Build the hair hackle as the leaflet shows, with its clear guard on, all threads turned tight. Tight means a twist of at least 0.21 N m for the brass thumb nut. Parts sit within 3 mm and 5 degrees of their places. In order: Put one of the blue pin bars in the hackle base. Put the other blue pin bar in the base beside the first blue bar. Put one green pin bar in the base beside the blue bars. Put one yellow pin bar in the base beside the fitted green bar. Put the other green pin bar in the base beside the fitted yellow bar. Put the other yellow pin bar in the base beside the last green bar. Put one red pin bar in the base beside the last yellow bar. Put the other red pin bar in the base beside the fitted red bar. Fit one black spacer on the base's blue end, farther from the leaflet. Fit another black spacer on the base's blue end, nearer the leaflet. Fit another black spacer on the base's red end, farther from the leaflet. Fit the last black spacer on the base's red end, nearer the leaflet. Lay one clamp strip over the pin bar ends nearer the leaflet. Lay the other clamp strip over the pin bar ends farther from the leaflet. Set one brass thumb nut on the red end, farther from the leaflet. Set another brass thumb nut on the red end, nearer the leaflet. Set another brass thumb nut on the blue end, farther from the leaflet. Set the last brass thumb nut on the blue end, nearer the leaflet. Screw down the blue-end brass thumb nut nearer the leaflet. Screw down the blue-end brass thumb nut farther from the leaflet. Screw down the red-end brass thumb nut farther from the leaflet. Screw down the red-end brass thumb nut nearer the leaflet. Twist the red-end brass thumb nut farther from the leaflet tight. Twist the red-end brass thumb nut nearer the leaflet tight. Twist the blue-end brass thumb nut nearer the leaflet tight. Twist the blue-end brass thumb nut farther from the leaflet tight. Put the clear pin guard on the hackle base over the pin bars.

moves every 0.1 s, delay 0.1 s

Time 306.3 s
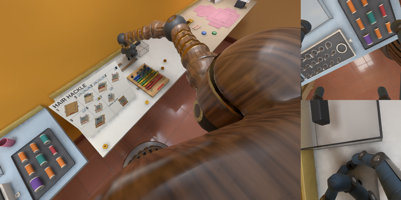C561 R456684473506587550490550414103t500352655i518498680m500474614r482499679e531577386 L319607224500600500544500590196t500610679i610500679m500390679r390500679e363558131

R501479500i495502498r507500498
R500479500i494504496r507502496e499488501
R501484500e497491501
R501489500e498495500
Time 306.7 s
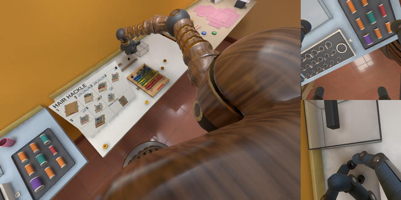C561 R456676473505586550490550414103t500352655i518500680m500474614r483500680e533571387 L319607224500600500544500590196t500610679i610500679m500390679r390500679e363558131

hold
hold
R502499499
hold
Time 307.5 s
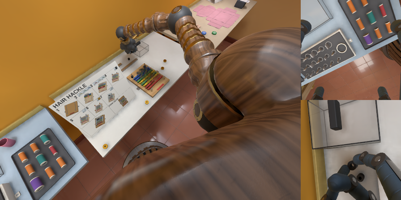C561 R457673472505586550491550414103t500352655i518502680m500474614r483500680e534569387 L319607224500600500544500590196t500610679i610500679m500390679r390500679e363558131

R526492479500492500500
R534495473500490500500e546482499 Le497501503
R539497469499488500500e551481496
R541498467499487500500e553483493
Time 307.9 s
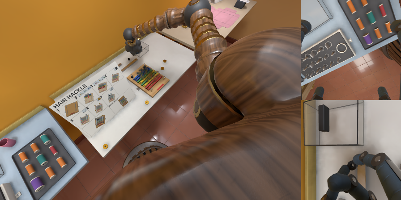C561 R469671463499586551503551414103t500352655i518502680m500474614r483500680e551562388 L319608224500600500544500590196t500610679i610500679m500390679r390500679e363559131

R541499467499487500500e552485490
R540498468499487500500e548485488
R541499467499487500500e548486485
R541499467499487500500e548486482
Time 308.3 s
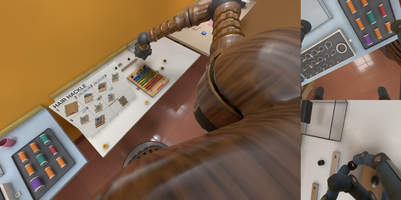C561 R486669448489586550520551416103t500352655i518502680m500474614r483500680e574553384 L319608224500600500544500590196t500610679i610500679m500390679r390500679e362559131

R541499467499487500500e543485481
R541499467499487500500
R541498468500487500500
R541499467500487500500
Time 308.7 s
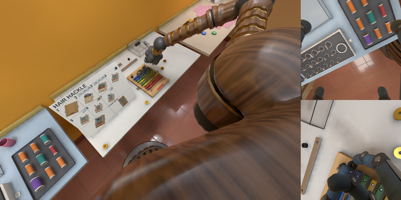C561 R503668434479586547537551422103t500352655i518502680m500474614r483500680e595547375 L319608224500600500544500590196t500610679i610500679m500390679r390500679e362559131

R540499467499487500500
R539498467499487500500
R538498466499487500500
R535499463499486500500e530486469
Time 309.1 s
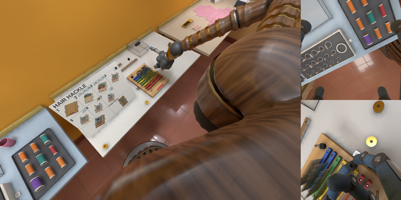C561 R520668419471586542552551431103t500352655i518502680m500474614r483500680e612539362 L318608224500600500544500590196t500610679i610500679m500390679r390500679e362559132

R529499462500486500500e531492468
R517500465500489500500e520493478
R504501470499491500500
R497505482499495500500
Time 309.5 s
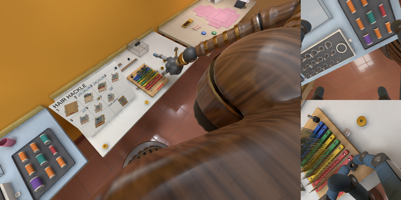C561 R529667403463586536564551442103t500352655i518502680m500474614r483500680e624535349 L318607224500600500544500590196t500610679i610500679m500390679r390500679e361559132

R498509494
hold
R501502499
hold
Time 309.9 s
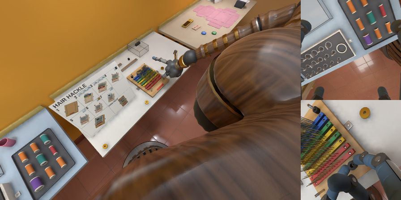C561 R529670400462586534565551444103t500352655i518502680m500474614r483500680e626537348 L318607224500600500544500590196t500610679i610500679m500390679r390500679e362559132

R501499499
hold
R500503500
R499507500500499500500
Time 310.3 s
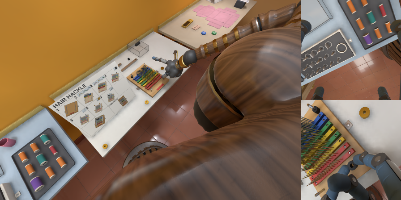C561 R529670400463586534565551444103t500352655i518502680m500474614r483500680e625537349 L318607224500600500544500590196t500610679i610500679m500390679r390500679e362559132

R499509500
R501510500
R502514500
R501516499
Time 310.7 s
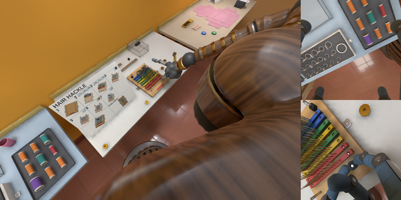C561 R528675400462586534566551444103t500352655i518502680m500474614r483500680e625541350 L318607224500600500544500590196t500610679i610500679m500390679r390500679e362559132

R501514499
R501510499
R500505499
R500501499
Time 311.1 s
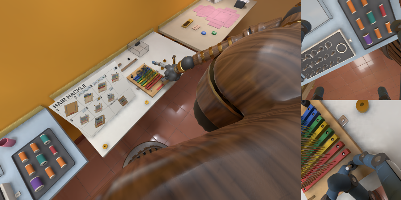C561 R528681400462586534566551444103t500352655i518502680m500474614r483500680e626548350 L318607224500600500544500590196t500610679i610500679m500390679r390500679e361559132

hold
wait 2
Ri507500500r493500500
hold
Ri507500500r493500500
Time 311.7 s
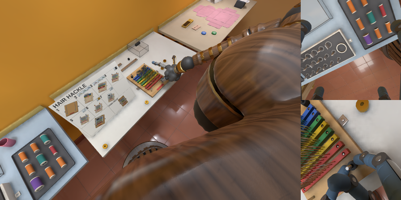C561 R528681400462586534566551444103t500352655i520502679m500474614r481500679e626548350 L318607224500600500544500590196t500610679i610500679m500390679r390500679e362559132

Ri507499500r492500500
Ri504499500r495500500
Ri502499500
Ri500499500
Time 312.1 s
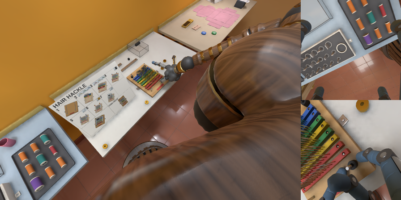C561 R528681400462586534566551444103t500352655i527501679m500474614r473500679e626548350 L318607224500600500544500590196t500610679i610500679m500390679r390500679e362559132

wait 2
R501493500
R501487500
R501485499e500489497
R500487499e501491497
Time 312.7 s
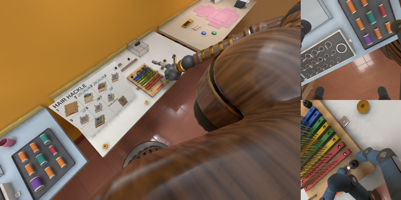C561 R528678400462586534566551444103t500352655i527500679m500474614r473500679e626545350 L318607224500600500544500590196t500610679i610500679m500390679r390500679e361559132

R500492499e500493499
Re497497502
R501500500
hold
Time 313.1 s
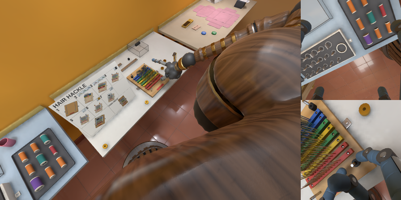C561 R528674400462586534566551444103t500352655i527500679m500474614r473500679e626542349 L318607224500600500544500590196t500610679i610500679m500390679r390500679e362559132

Rt500508508
Rt500521516
Rt500529520
Rt500526516
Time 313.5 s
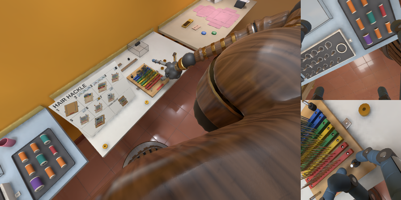C561 R528674400462586534566551444095t500359662i527500679m500474614r473500679e626542349 L318607224500600500544500590196t500610679i610500679m500390679r390500679e362559132

Rt500523511
Rt500517507
Rt500512503
Rt500509502
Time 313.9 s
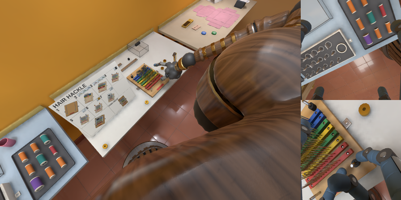C561 R528674400462586534566551444063t500391680i527500679m500474614r473500679e626542349 L318607224500600500544500590196t500610679i610500679m500390679r390500679e362559132

Rt500509501
Rt500510501
Rt500509500
Rt500509500
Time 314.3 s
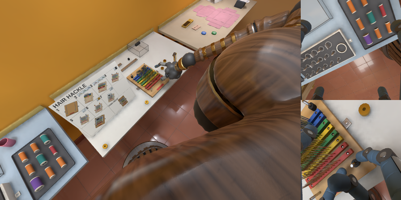C561 R528674400462586534566551444051t500404682i527500679m500474614r473500679e626542349 L318607224500600500544500590196t500610679i610500679m500390679r390500679e362559132

Rt500509499
R501498499t500510499
R501493499t500510498
R501485500t500509498
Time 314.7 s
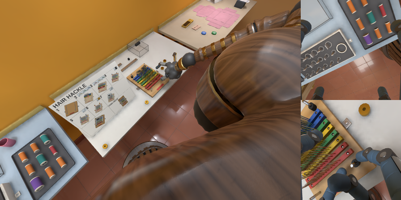C561 R528674400462586534566551444039t500416681i527500679m500474614r473500679e626542349 L318607224500600500544500590196t500610679i610500679m500390679r390500679e362559132

R500475500
R498469501500501500500t500503499
R485477511499505499500e488488508
R470488523498509498500e480509524
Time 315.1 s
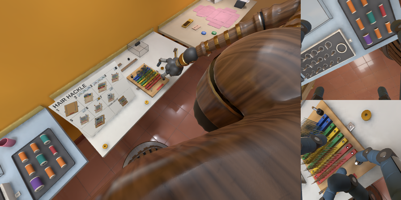C561 R528664400463586534565551444030t500425679i527500679m500474614r473500679e624531348 L318607224500600500544500590196t500610679i610500679m500390679r390500679e361559132

R462497530497510498500e476523532
R460499532497511498500e469524535
R460499531497512497500e462516536
R460498531498511497500e456511535
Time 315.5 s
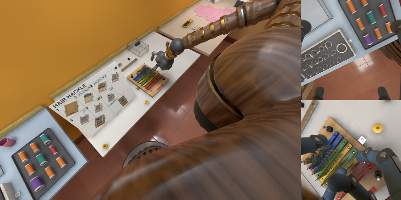C561 R513662412471589535557546432029t500425679i527500679m500474614r473500679e613538360 L318607224500600500544500590196t500610679i610500679m500390679r390500679e361559132

R460498531498511498500e453509532
R460498531497512498500
R461499531497512498500
R461499532497511499500
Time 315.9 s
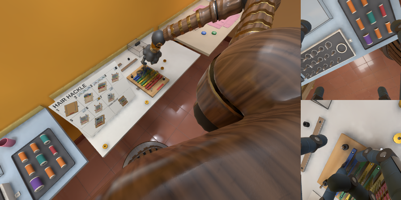C561 R495661427481592535546540421029t500425679i527500679m500474614r473500679e593541375 L318607224500600500544500590196t500610679i610500679m500390679r390500679e362559132

R461499532497511499500
R461498532498511499500e448512518
R461498532498511499500e447512515
R461499531497512499500e445518513
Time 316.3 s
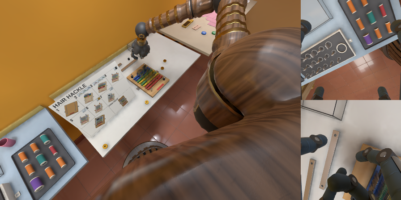C561 R477661441488594533532535412029t500425679i527500679m500474614r473500679e571547383 L319607224500600500544500590196t500610679i610500679m500390679r390500679e362559131

R461499532497512499500e446520509
R462501532497511500500e442522507
R464509531498510500500
R469519527499509500500
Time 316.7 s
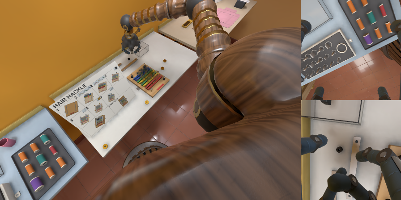C561 R460662455495596528516528405029t500425679i527500679m500474614r473500679e548555388 L319607224500600500544500590196t500610679i610500679m500390679r390500679e363559131

R480527518500506500500
R491529510500503500500
R498523505501502500500e483518496
R502515501
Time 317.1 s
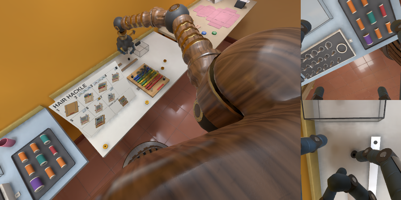C561 R449673463499597524506524403029t500425679i527500679m500474614r473500679e530569387 L319608224500600500544500590196t500610679i610500679m500390679r390500679e363559131

R502506500
hold
hold
hold
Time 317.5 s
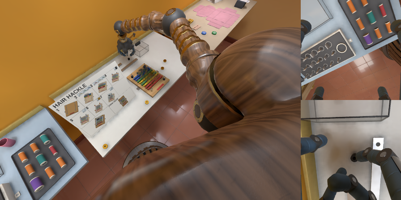C561 R449676464499597526506526404029t500425679i527500679m500474614r473500679e528570387 L319607224500600500544500590196t500610679i610500679m500390679r390500679e363559131

R502505499
R502512499
R502518499
R502519500
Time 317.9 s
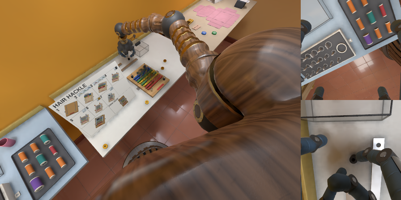C561 R449680464499597526506526404029t500425679i527500679m500474614r473500679e527572386 L319607224500600500544500590196t500610679i610500679m500390679r390500679e363559131

R502516499
R502510500
hold
R501501499
